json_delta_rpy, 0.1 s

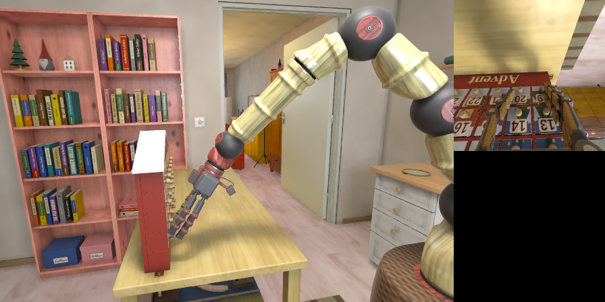R 670 -305 103, 57 0 -82, 0 100 0, 70. Base. Camera 650 369 448, -19 -96 -19, -98 20 -2

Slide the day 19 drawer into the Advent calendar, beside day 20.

{}
